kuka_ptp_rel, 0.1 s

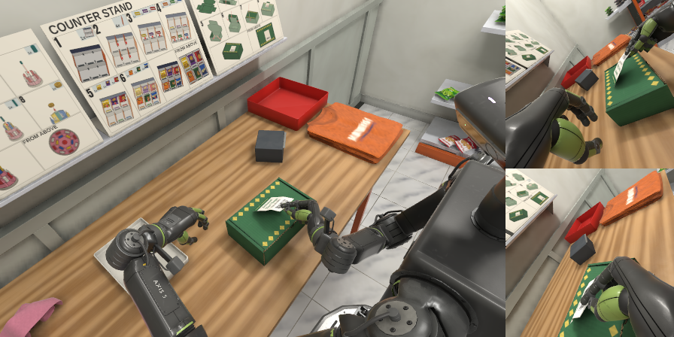R joints 23 -6 -70 111 119 112 -31, 424 26 143, 94 22 -24, 19 -97 -14, 0, tips 7 48 121, 19 41 121, 6 45 62, -10 43 56, -22 42 51. L joints 53 45 -29 73 -74 85 118, 536 256 155, 8 -34 -94, -20 92 -34, 26, tips 15 -26 124, 24 -67 126, 6 -67 125, -10 -41 65, -22 -39 59. Torso joints 377. Base. Camera 94 445 816, 53 -49 -70, -72 -69 -6

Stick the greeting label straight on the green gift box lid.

R: PTP_REL {A1 0.50, A2 -0.63, A3 -0.61, A4 -2.47, A5 -1.64, A6 0.51, A7 -0.06}
L: PTP_REL {A1 -0.01, A2 0.04, A3 0.02, A4 0.09, A5 0.02, A6 0.00, A7 0.05}
